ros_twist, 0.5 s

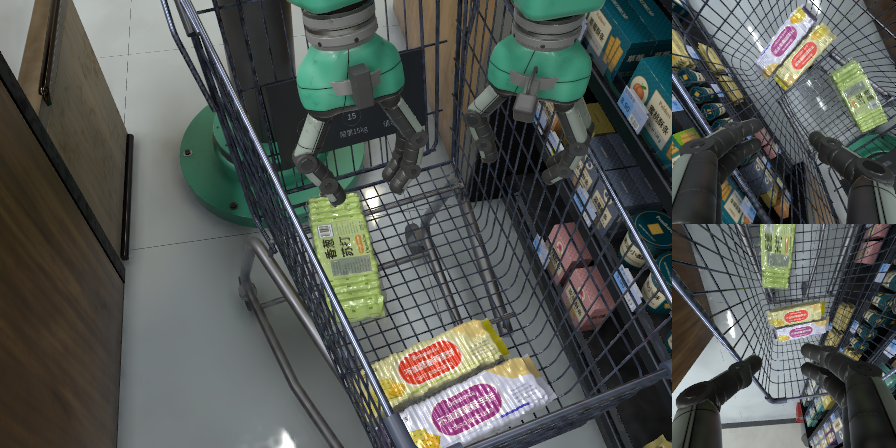R 840 77 859, 32 11 -94, -13 99 8, 42, tips 0 -32 145, 12 26 146, -12 26 146. L 810 257 825, 15 6 -99, -57 -81 -14, 51, tips 0 36 145, 12 -32 146, -12 -32 146. Camera 1199 -16 1307, -57 10 -82, 17 98 0

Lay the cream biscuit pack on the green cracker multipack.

right_twist: {linear: {x: 0.050, y: 0.088, z: -0.201}, angular: {x: 0.14, y: -0.40, z: -0.03}}
right_gripper: {position: 0.043}
right_thumb: {thumb_x: 0.000, thumb_y: 0.003, thumb_z: -0.001}
right_index: {index_x: 0.000, index_y: 0.001, index_z: -0.001}
right_middle: {middle_x: 0.000, middle_y: 0.001, middle_z: -0.001}
left_twist: {linear: {x: 0.086, y: -0.015, z: -0.182}, angular: {x: 0.10, y: -0.09, z: -0.60}}
left_gripper: {position: 0.056}
left_thumb: {thumb_x: 0.000, thumb_y: 0.013, thumb_z: 0.003}
left_index: {index_x: 0.000, index_y: -0.013, index_z: 0.001}
left_middle: {middle_x: 0.000, middle_y: -0.013, middle_z: 0.001}
